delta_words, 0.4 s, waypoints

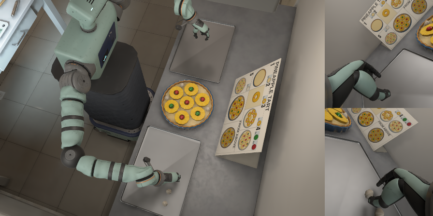R -73 1250 183, 0 100 0, 100 0 2, 19, tips 12 17 105, 13 61 105, 6 36 62. L 88 1158 863, -1 100 0, -95 -1 32, 24, tips 13 -14 105, 13 -65 106, 5 -37 62. Base. Camera 1293, -9 92 39, 100 9 0

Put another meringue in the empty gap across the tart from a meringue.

R left 1 down 21 close 8t500506500i500495500m500500499 L right 0 open 1t501500500i500499500m500500500 B500500500
